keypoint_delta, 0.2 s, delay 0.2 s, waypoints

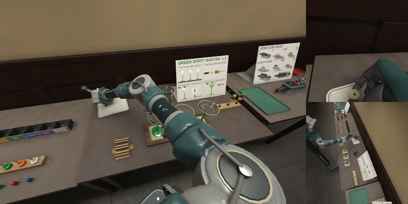R -361 578 565, -41 90 13, 31 0 95, 6, tips 15 31 124, 16 60 125, 6 44 71, -10 40 63, -21 39 57. Base. Head -38 46. Camera 1419, 0 72 69, 100 0 0

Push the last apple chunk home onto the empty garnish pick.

R501492501501501505498501494t501511497i501489496m500500495r500500496l500501497 B500500500 E501500
